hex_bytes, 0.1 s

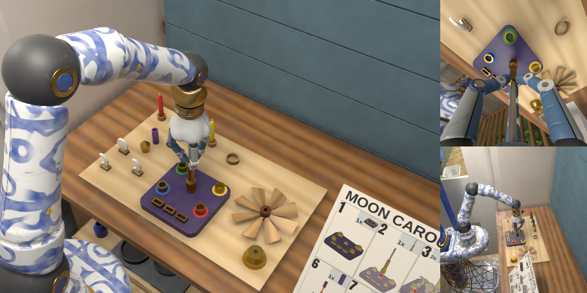R -45 778 706, 0 100 0, 96 0 -29, 11, tips 0 -14 147, 11 6 147, -11 6 146. Camera 921, 2 72 69, 100 -3 0

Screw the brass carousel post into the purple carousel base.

8068048008077F6AB5FFF800800800800800800800800800
